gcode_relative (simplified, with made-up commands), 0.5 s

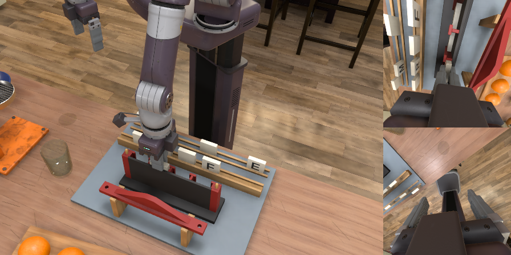R 349 -28 258, 0 0 -100, 0 -100 0, 94. L 413 376 134, 0 0 -100, 91 42 0, 11. Base. Camera 738 855 892, -45 -50 -74, -76 66 1

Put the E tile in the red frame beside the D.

T2 G91 G1 X-0.4 Y0.2 Z0.4 A0.0 B0.0 C0.0 S37.6
